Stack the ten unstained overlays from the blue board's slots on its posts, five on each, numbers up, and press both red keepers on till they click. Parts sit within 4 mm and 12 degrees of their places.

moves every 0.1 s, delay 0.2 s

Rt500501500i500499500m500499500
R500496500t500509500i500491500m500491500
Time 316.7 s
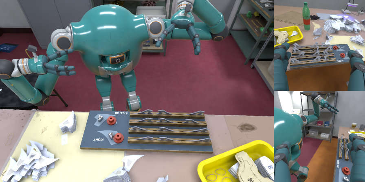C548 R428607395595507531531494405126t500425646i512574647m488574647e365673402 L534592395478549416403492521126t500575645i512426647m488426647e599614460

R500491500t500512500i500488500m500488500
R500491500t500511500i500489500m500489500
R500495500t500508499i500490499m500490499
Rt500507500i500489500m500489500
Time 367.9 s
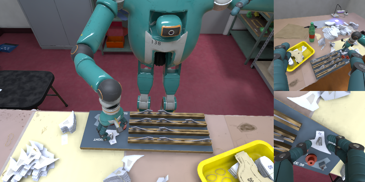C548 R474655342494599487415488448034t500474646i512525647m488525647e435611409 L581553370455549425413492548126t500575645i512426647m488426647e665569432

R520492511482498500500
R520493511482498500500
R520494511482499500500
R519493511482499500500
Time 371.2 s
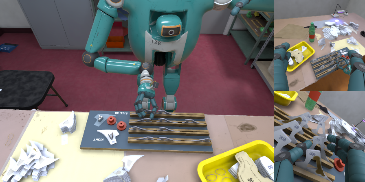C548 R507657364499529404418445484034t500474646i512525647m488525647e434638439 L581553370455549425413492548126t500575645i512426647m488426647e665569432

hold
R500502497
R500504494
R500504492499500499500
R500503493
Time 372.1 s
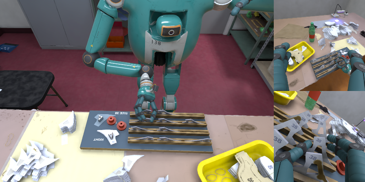C548 R507659361499529404418445484034t500474646i512525647m488525647e435638439 L581553370455549425413492548126t500575645i512426647m488426647e665569432

R500501501t500501500i500499500m500498500
Rt500502500
Rt500504500i500497500m500496500
Rt500502500i500499500m500498500
Ri500499500
Rt500501500m500498500
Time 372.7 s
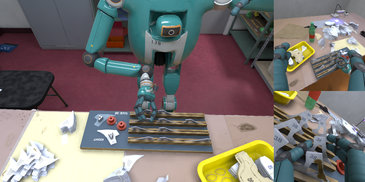C548 R507659361499529404418445484030t500476646i512524647m488523647e435638439 L582553370455549425413492548126t500575645i512426647m488426647e665569432

Ri500499500
hold
Rt500502499m500498499
Ri500499500
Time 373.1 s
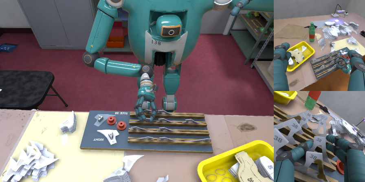C548 R507659361499529404418445484028t500477646i512523647m488522647e435638439 L582553370455549425413492548126t500575645i512426647m488426647e665569432

Rm500498499
hold
hold
R500498500
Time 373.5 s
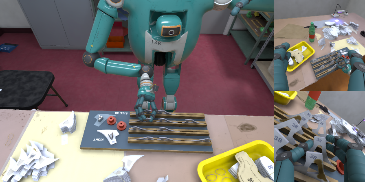C548 R507659361499529404418445484026t500478645i512522646m488521647e435638439 L582553370455549425413492548126t500575645i512426647m488426647e665569432

R500496499
R499493498
R498491497
R498488496
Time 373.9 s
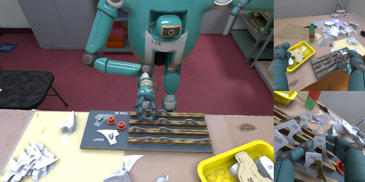C548 R507658361499529404418445484026t500478645i512522646m488521647e435638439 L581553370455549425413492548126t500575645i512426647m488426647e665569432

R498485496e497494492
R499485496t500501500
R500487496
R501492498
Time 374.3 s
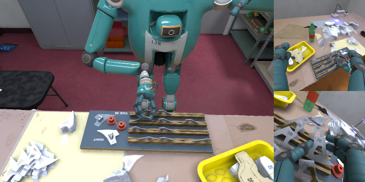C548 R506653359499529404418445484026t500478645i512522647m488521647e434636437 L581553370455549425413492548126t500575645i512426647m488426647e665569432

hold
R500500500
hold
hold
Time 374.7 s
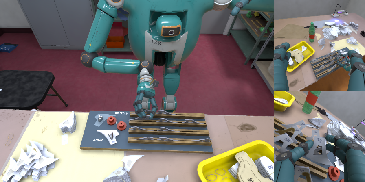C548 R506650358499529404418445484026t500478645i512522647m488521647e434635435 L581553370455549425413492548126t500575645i512426647m488426647e665569432

R500495498503500500500
R500489496506500500500
R499481494510501500500e501489483
R498476492514501500500e503485477
R494478490517500499500e502483477
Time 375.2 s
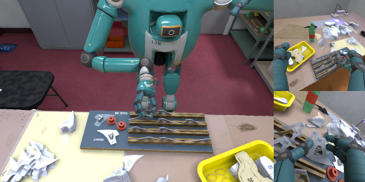C548 R506647357499535406418446481026t500478645i512522647m488521647e434635434 L581553370455549425413492548126t500575645i512426647m488426647e665569432

R490485489519501499500e499484479
R484494489519501500500e496484484
R480503489519501500500e492485489
R477507489520501499500
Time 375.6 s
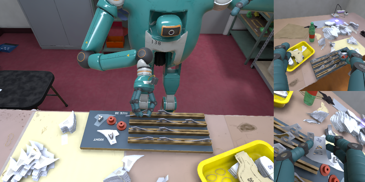C548 R502639353499557418417454469026t500478645i512522647m488521647e434628424 L582553370455549425413492548126t500575645i512426647m488426647e665569432

R477508490520501499500
R477508489520500500500
R478509489519500500500
R478509489519501499500
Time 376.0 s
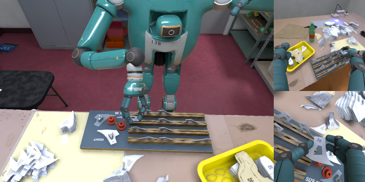C548 R492643349499578438417465457026t500478645i512522647m488521647e431622420 L581553370455549425413492548126t500575645i512426647m488426647e665569432

R477509489519501499500
R477508489520501499500
R477508489520501500500
R478509489519501500500t500502500
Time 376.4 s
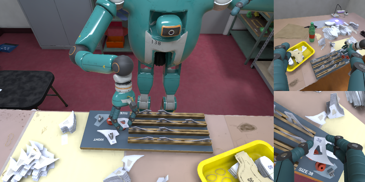C548 R481648345500594467416482449026t500478645i512522647m488521647e431615414 L581553370455549425413492548126t500575645i512426647m488426647e665569432

R478511489518500500500
R482514491517500499500
R486517493515501500500
R490521495512501500500
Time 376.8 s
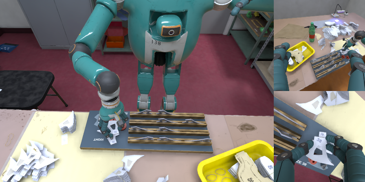C548 R473652341500600491416495446026t500478646i512522647m488521647e434610409 L582553370455549425413492548126t500575645i512426647m488426647e665569432

R495522497508500500500
R498518499505500500500
R500511500503500501500
R500505500
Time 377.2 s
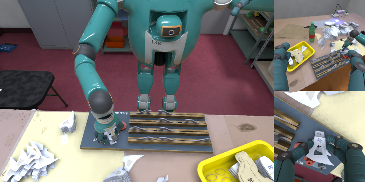C548 R470661340501600507416505446026t500479646i512522647m488521647e440608404 L582553370455549425413492548126t500575645i512426647m488426647e665569432

R500502500
hold
hold
R500500500498500502500
R501500500497499505500
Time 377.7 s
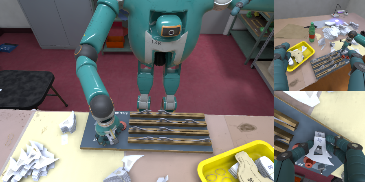C548 R470663340500600509416505446026t500479646i512522647m488521647e442608404 L582553370455549425413492548126t500575645i512426647m488426647e665569432

R502500501495498508500
R503500502493498511500
R502501502494498510500e497501502
R501501501496498507500
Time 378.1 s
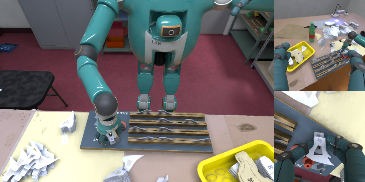C548 R470663340493600505416497445026t500479646i512522647m488521647e442609404 L581553370455549425413492548126t500575645i512426647m488426647e665569432

R500500500
hold
R500500500500500500500
hold
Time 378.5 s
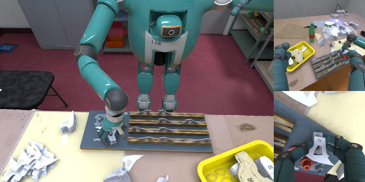C548 R471663340482598498419484444026t500479646i512522647m488521647e441609405 L582553370455549425413492548126t500575645i512426647m488426647e665569432

hold
R500503500502502499500
R500506500504503499500
R500508500503502499500
R500508500
R500508500
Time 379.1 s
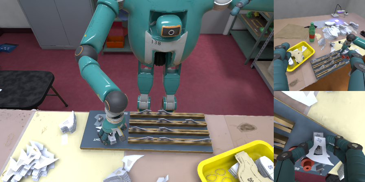C548 R471664340483599501417487445026t500479646i512522647m488521647e442609404 L581553370455549425413492548126t500575645i512426647m488426647e665569432

R500506500
R499504500
hold
R500500500
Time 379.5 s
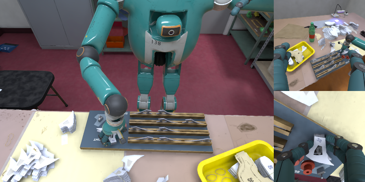C548 R471668340484599502417488445026t500479646i512522647m488521647e443610404 L581553370455549425413492548126t500575645i512426647m488426647e665569432

hold
hold
Rt500501500m500499500
Rt500499500i500501500m500501500
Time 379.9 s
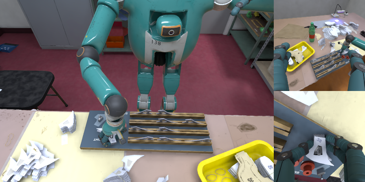C548 R471668340484599502417487445026t500479646i512522647m488521647e443610404 L582553370455549425413492548126t500575645i512426647m488426647e665569432

Rt500498500i500503500m500502500
Rt500496500i500504500m500504500
Ri500502500
Rt500497500m500502500
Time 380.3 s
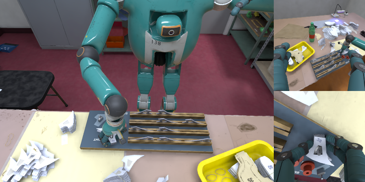C548 R471668340484599502417487445028t500477646i512523647m488522647e443610404 L582553370455549425413492548126t500575645i512426647m488426647e665569432

hold
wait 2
R500497500
R500493500499500500500
R500487500496500500500
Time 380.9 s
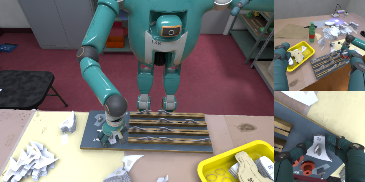C548 R471668340484599502417487445034t500474646i512525647m488525647e443610404 L581553370455549425413492548126t500575645i512426647m488426647e665569432

R501483501493500500500
R505482501489499499500
R508483501486498499500
R513485501484498499500
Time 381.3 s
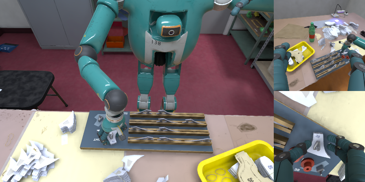C548 R471663340484599496417484446034t500474646i512525647m488525647e440610406 L582553370455549425413492548126t500575645i512426647m488426647e665569432

R517487500483499498500
R521490500482498498500
R521491500482498499500e494507509
R521491500482498499500
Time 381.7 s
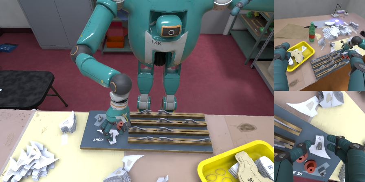C548 R476656340486595473418474449034t500474646i512525647m488525647e435613410 L581553370455549425413492548126t500575645i512426647m488426647e665569432

R521491499482498498500
R522492500482498498500
R522491500482498498500
R521491500482498499500
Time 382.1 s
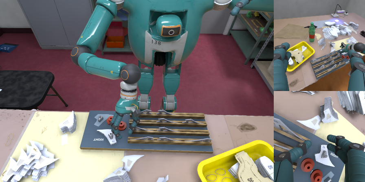C548 R485652339489585448418462456034t500474646i512525647m488525647e433616414 L581553370455549425413492548126t500575645i512426647m488426647e665569432

R521492500482498499500
R521492499482498498500e505510505
R521492499482498498500e506509505
R520493500483498499500e508511506
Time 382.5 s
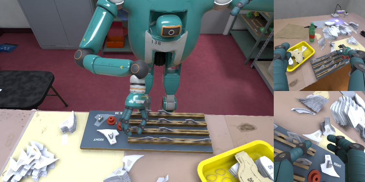C548 R495647338492568427419453466034t500474646i512525647m488525647e435622417 L581553370455549425413492548126t500575645i512426647m488426647e665569432

R519495500484498499500e509511506
R515501501487499499500e507511507
R511504502489499499500e505510507
R506506502
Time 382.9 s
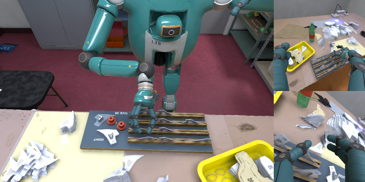C548 R503644338495548412418448476034t500474646i512525647m488525647e438626420 L582553370455549425413492548126t500575645i512426647m488426647e665569432

R502507502497500500500
hold
hold
R500500500
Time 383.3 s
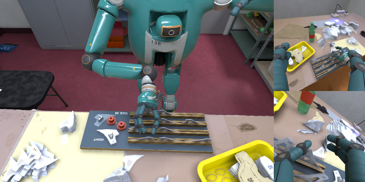C548 R506645338496538408418446482034t500474646i512525647m488525647e440629422 L581553370455549425413492548126t500575645i512426647m488426647e665569432

hold
R500501500
R500504502501499500500
R499509503501498499500
R499513504
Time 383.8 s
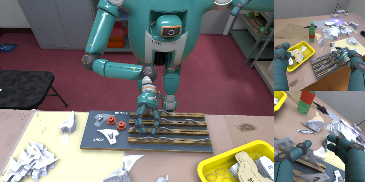C548 R507646339496538407418446482034t500474646i512525647m488525647e440630422 L582553370455549425413492548126t500575645i512426647m488426647e665569432

R499515504
R501515504
R501515504e502504504
R502514504e502503503
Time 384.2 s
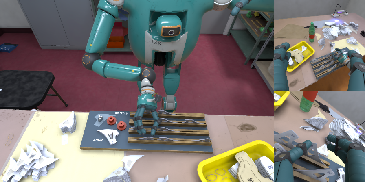C548 R506652340498538408418447480034t500474646i512525647m488525647e439632426 L581553370455549425413492548126t500575645i512426647m488426647e665569432

R502510503
R501506502
hold
hold
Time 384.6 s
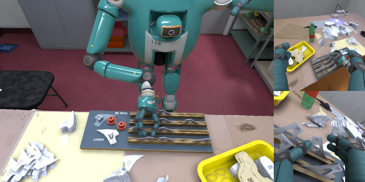C548 R507657342498538408418447480034t500474646i512525647m488525647e440633427 L581553370455549425413492548126t500575645i512426647m488426647e665569432

hold
R501503497500501501500
R502506495499501502500
R502505494
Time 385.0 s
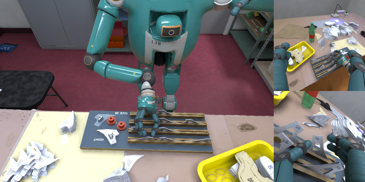C548 R507657342498538408418447480034t500474646i512525647m488525647e440633427 L581553370455549425413492548126t500575645i512426647m488426647e665569432

R501503494
R500501496
hold
hold
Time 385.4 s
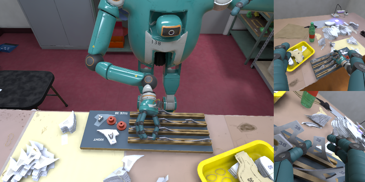C548 R508659339496537407418445481034t500474646i512525647m488525647e442634426 L581553370455549425413492548126t500575645i512426647m488426647e665569432

R500501500t500502500i500499500m500499500
R501501500501500499500
Rt500504500i500497500m500496500
Rt500502500i500499500m500499500
Ri500499500m500499500
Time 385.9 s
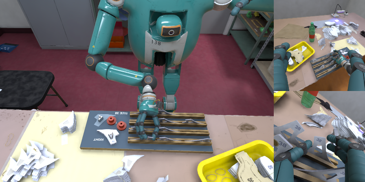C548 R508659339497538408418446481032t500475646i512524647m488524647e442634426 L581553370455549425413492548126t500575645i512426647m488426647e665569432

Rt500502500i500499500m500499500
hold
Ri500497500m500497500
Ri500499500m500498500
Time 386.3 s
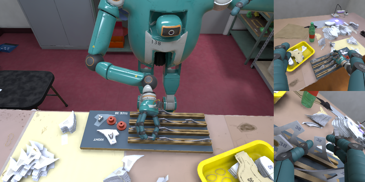C548 R508659339497538408418446481028t500477646i512523647m488523647e442634426 L581553370455549425413492548126t500575645i512426647m488426647e665569432

R500500499t500502500i500499500
Rt500502499
hold
hold
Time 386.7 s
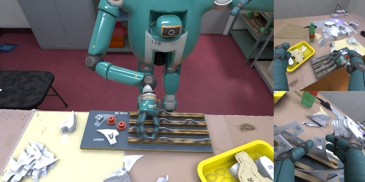C548 R508659339497538408418446481026t500478646i512522647m488522647e442634426 L581553370455549425413492548126t500575645i512426647m488426647e665569432

R499499500
R498497499m500498499
R497495499
R497493498
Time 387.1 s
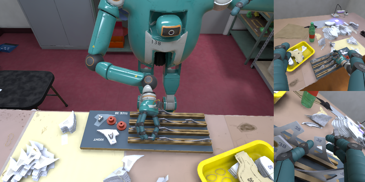C548 R508659339497538408418446481026t500478645i512522647m488522647e442634426 L582553370455549425413492548126t500575645i512426647m488426647e665569432

R497492498
R497492498
R498489497e497494494
R499486496e498493493
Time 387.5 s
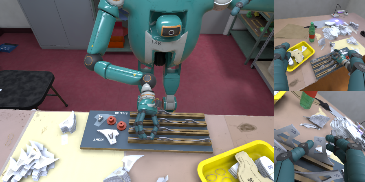C548 R506656338497538408418446481026t500478645i512522647m488522647e441633426 L581553370455549425413492548126t500575645i512426647m488426647e665569432

R499487497e499494494
R500490498e500496496
R500494499e501498497
hold
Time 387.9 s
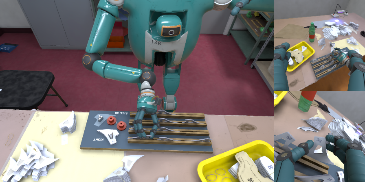C548 R506651337497538408418446481026t500478645i512522647m488522647e440630423 L582553370455549425413492548126t500575645i512426647m488426647e665569432

hold
hold
R500495498502501500500
R500489496505501499500
R499480494509501499500
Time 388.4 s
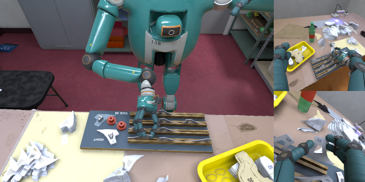C548 R506650337497538408418446481026t500478645i512522647m488522647e440630423 L581553370455549425413492548126t500575645i512426647m488426647e665569432

R497475493514500499500e500480479
R492478495517500499500e498477479
R486486497519501499500e496480484
R480496500519501499500e493484491
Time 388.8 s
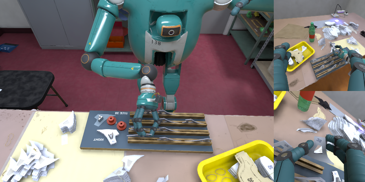C548 R505643334497550414417450475026t500478645i512522647m488522647e440625417 L582553370455549425413492548126t500575645i512426647m488426647e665569432

R476505502519501499500e490487496
R473508503520501499500e489488498
R474509504520500498500e490489497
R474509504519500498500
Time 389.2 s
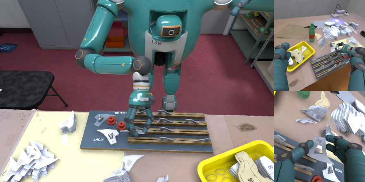C548 R497641335497572431416460463026t500478645i512522647m488522647e437618413 L582553370455549425413492548126t500575645i512426647m488426647e665569432

R474509503519501499500
R474508502519501499500
R474510503519501499500
R474510504519501499500
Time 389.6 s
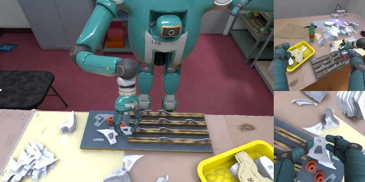C548 R486645337498589454415475453026t500478645i512522647m488522647e433613412 L581553370455549425413492548126t500575645i512426647m488426647e665569432

R474510503519501499500
R478514502517501499500
R484518501515500499500
R490521501512500500500
